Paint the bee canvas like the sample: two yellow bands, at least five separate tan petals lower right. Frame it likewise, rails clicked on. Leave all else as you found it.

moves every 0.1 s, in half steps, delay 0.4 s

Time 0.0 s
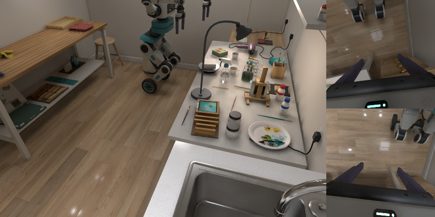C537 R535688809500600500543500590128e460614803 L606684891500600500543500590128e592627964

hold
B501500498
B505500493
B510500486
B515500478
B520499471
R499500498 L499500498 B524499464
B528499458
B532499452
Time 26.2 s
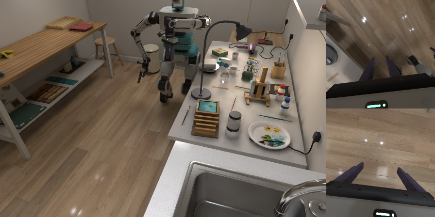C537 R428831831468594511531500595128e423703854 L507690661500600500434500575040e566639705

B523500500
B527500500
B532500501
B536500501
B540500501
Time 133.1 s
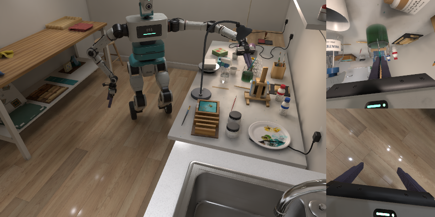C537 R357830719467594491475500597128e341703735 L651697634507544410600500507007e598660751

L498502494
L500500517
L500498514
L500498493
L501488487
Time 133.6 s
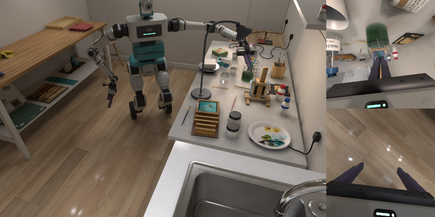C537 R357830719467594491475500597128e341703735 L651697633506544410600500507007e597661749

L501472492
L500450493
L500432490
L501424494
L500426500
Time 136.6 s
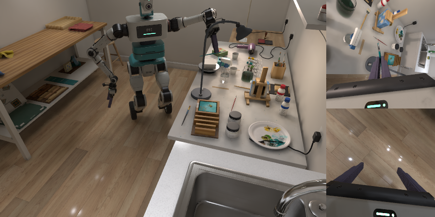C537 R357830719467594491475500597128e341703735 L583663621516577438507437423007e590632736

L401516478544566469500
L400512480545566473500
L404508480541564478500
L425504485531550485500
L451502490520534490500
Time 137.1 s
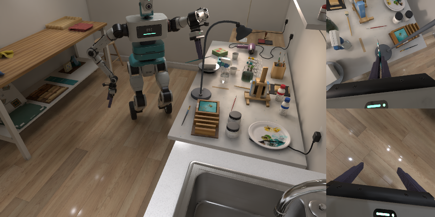C537 R357830719467594491475500597128e341703735 L556669614520591463442480421007e570624710

L478500496511518495500
hold
hold
hold
hold
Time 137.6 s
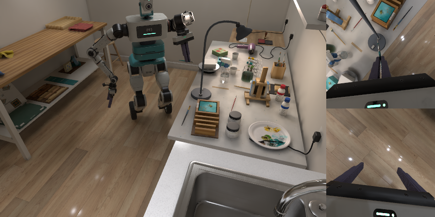C537 R357831719467594491475500597128e341703735 L536671610522596483412512454007e541626693

hold
hold
L500498497
hold
hold
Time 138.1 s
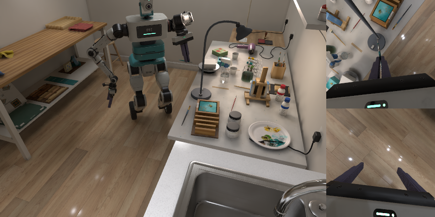C537 R357830719467594491475500597128e341703735 L536671610522596483412512455007e539626692

hold
B502500499
B506500498
L500502500501500502500 B511500496
B517500493
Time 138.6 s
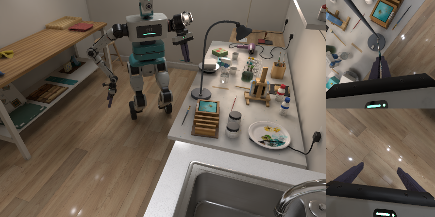C537 R357830719467594491475500597128e341703735 L536671610522596483412512455007e538626692

B523500491
B529500489
B534499487
B539499484
B544499482
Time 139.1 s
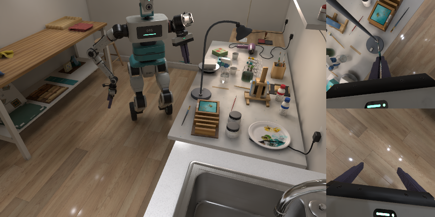C537 R358830715467594492476500597128e342703732 L535671603521596483411512456007e539626686

B548499481
B552499479
L499500498 B556499477
L499500498 B560499476
B564499475
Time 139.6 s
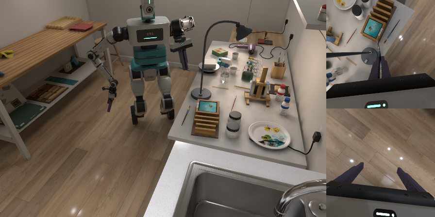C537 R361830698466594494483500598128e346703716 L529671575520596482408512462007e539626656

B566499474
B568498473
B570498472
B572498471
B572498471
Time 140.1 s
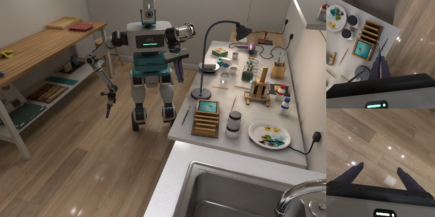C537 R363830675466594497492500600128e349703694 L519671536518596480405512471007e535626616

B572498471
B573498471
B572498472
B571498472
B570498472
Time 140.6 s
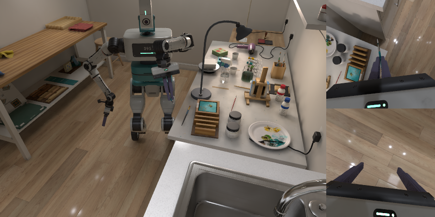C537 R362830647466594501503500600128e350703667 L501671492516596478402512481007e527626570

B568498473
B565499474
B562499475
B559499476
B556499478
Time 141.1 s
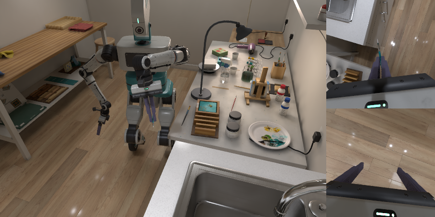C537 R358830620466594505514500599128e349703641 L480671451513596476401512492007e514626525

B551499480
B547499481
L501498502 B542499483
B538499485
B533500487
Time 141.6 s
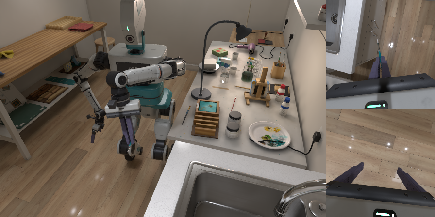C537 R353830600467594507522500598128e346703624 L461671421511596475401512500007e502626496

B527500489
B521500492
B515500494
B510500496
hold
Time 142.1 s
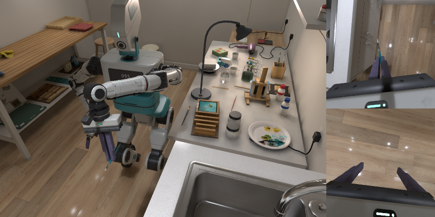C537 R348831586467594509528500596128e343703609 L446671401510596475401512506007e491626472

hold
hold
hold
hold
L507504517502496506500
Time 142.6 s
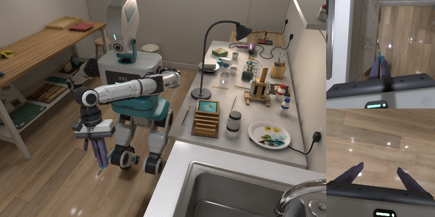C537 R347831582467594510529500596128e342703604 L441671396510596475401512508007e486626464

L517508537505492514500
L527512559511488522500
L533516577514484527500
L538518591516482530500
L542518597519480533500
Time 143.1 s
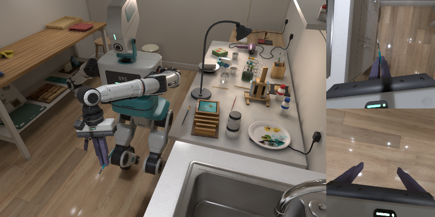C537 R347831582467594510529500596128e342703604 L443672399506597476400507505007e496625462

L543518602522480534500
L543518602525480531500
L543518602526480530500
L543518602526480530500e608538551
L543518602528480529500
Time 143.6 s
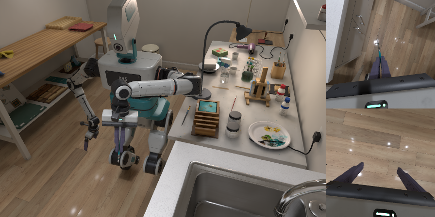C537 R347831582467594510529500596128e342703604 L453676421483598486402482489007e525627462

L545518601530482528500
L545516601531482527500
L545516601531482527500
L546514600530484525500
L550516594531486522500
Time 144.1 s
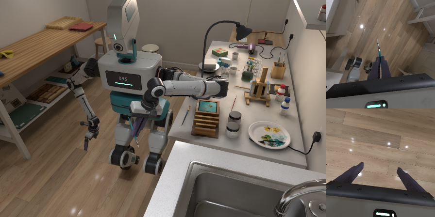C537 R347831582467594510529500596128e342703604 L464681449457590502415461464007e557638475

L563522575523488515500
L580528554513488505500
L593534537505488497500e524550616
L599536525498488494500e510552613
L603538520497488492500
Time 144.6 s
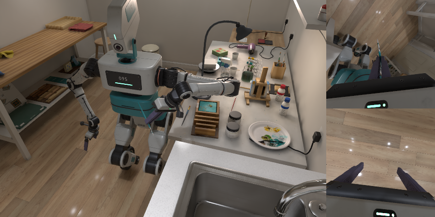C537 R347830582467594510529500596128e342703604 L478686475436575516433456441007e579655501

L604540522497486492500
L606540521496486491500
L607538519496488491500e476530593
L607532512495488489500e475528575
L608522504492488489500e479508560
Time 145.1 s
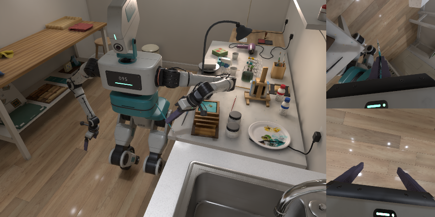C537 R347830582467594510529500596128e341703604 L503695484436576509440457432007e584668535

L612508491488492487500e488482545
L614496480484494484500e494482526
L615490475481492484500e497474520
L616488474480492482500e497474517
L616488474480492482500e499488506
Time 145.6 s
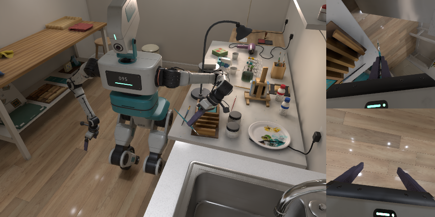C537 R347831582467594510529500596128e342703604 L532703487442581496446457428007e578675559

L615488472481494484500e504496492
L615488472483494483500e506496488
L616486474482492481500e505500489
L616486474482492481500e507496485
L615488475483492483500e509494481
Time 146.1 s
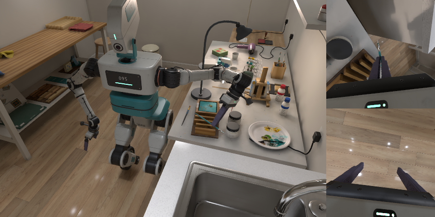C537 R347831582467594510529500596128e342703604 L562700481455586477444453432007e577670564

L612494489491488484500e509492481
L610502510501482487500
L605512531511478492500
L602520547520472493500
L602522553524470495500e506458488
